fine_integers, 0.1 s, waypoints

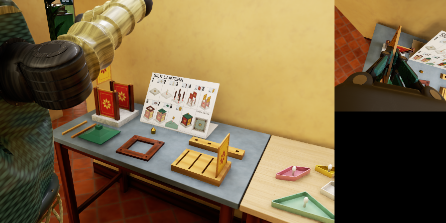R 969 63 362, 44 -16 -88, -33 -94 0, 3. Base. Camera -474 -565 718, 90 16 -41, 17 -98 0
96882,6254,36188,29297,-4987,7324,260,0,0,0

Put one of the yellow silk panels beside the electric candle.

97310,6705,35856,29186,-5004,7324,0,10,6,1
